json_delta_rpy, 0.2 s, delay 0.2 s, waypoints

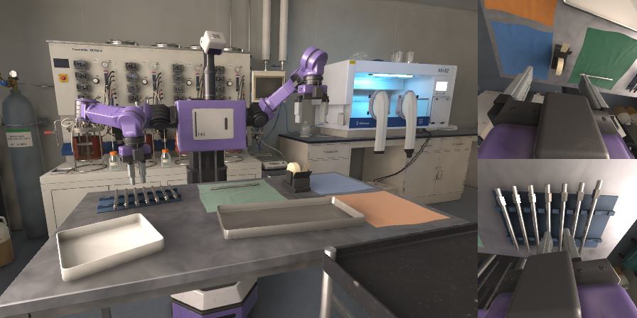R 422 -332 76, 0 1 -100, 34 -94 -1, 24. L 509 292 281, 0 0 -100, 0 -100 0, 94. Base. Camera 1364 -243 330, -94 28 -20, 29 96 0

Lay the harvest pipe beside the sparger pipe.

{"right": {"position": {"x": 7.1, "y": -66.8, "z": -16.0}, "rotation": {"roll": -0.5, "pitch": 0.1, "yaw": -12.2}}, "left": {"position": {"x": -0.5, "y": 0.1, "z": -0.5}}, "base": {"forward": -0.2, "left": 0.0, "turn_left": 0.0}}
